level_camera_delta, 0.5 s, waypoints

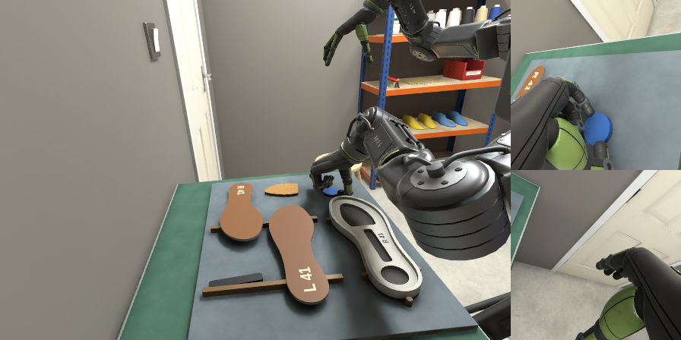R 265 101 923, 0 100 0, -96 0 28, 96, tips 15 -12 123, 21 106 124, 4 106 125, -13 107 122, -28 104 102. L 159 385 648, 0 100 0, 75 0 -67, 21, tips 17 -21 107, 17 -71 108, 7 -44 69, -9 -40 61, -21 -40 55. Base. Camera 394, -3 42 90, 100 8 0

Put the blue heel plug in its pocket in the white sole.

R500500500 L501478496499502500484t501494499i501507498m500500495r500499496l500499496 B500500500
